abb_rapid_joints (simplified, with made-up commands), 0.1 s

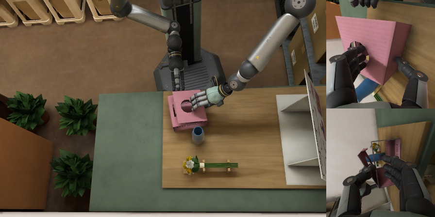R joints -16 18 -62 93 71 1 -161, 401 -133 905, 97 -15 -19, -19 6 -98, 16, tips 0 -20 145, 23 13 146, 0 14 146, -23 15 147. L joints 77 21 -122 81 -15 14 63, 526 -55 918, -1 -67 -74, 2 74 -67, 70, tips 0 44 145, 23 -43 147, 0 -43 147, -23 -43 147. Torso joints 905. Base. Camera 980 -184 2176, -36 -3 -93, 21 97 -11
T_ROB_R: MoveAbsJ [-15.7,18.0,-61.6,93.2,71.2,0.6,-161.3], v10, fine, tool0;
T_ROB_R: g_MoveTo 15.8;
T_ROB_R: Set_thumb [0.0,-19.8,144.6];
T_ROB_R: Set_index [23.0,12.5,145.7];
T_ROB_R: Set_middle [0.0,13.7,146.4];
T_ROB_R: Set_ring [-23.0,14.5,146.7];
T_ROB_L: MoveAbsJ [77.1,20.8,-122.3,80.6,-14.6,14.4,62.7], v10, fine, tool0;
T_ROB_L: g_MoveTo 69.6;
T_ROB_L: Set_thumb [0.0,44.4,144.7];
T_ROB_L: Set_index [23.0,-43.3,146.8];
T_ROB_L: Set_middle [0.0,-43.0,146.9];
T_ROB_L: Set_ring [-23.0,-43.0,146.8];
Set_torso [904.8];
Set_base [0.0,0.0,0.0];

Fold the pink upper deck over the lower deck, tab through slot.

T_ROB_R: MoveAbsJ [-16.1,18.0,-61.8,93.3,71.6,1.1,-161.4], v60, fine, tool0;
T_ROB_R: g_MoveTo 14.0;
T_ROB_R: Set_thumb [0.0,-17.6,145.1];
T_ROB_R: Set_index [23.0,14.7,146.6];
T_ROB_R: Set_middle [0.0,14.4,146.6];
T_ROB_R: Set_ring [-23.0,15.3,146.6];
T_ROB_L: MoveAbsJ [77.1,20.7,-122.3,80.4,-14.7,14.5,62.8], v10, fine, tool0;
T_ROB_L: g_MoveTo 70.4;
T_ROB_L: Set_thumb [0.0,44.7,144.7];
T_ROB_L: Set_index [23.0,-43.3,146.0];
T_ROB_L: Set_middle [0.0,-43.5,146.8];
T_ROB_L: Set_ring [-23.0,-42.1,146.5];
Set_base [0.2,-0.1,0.0];
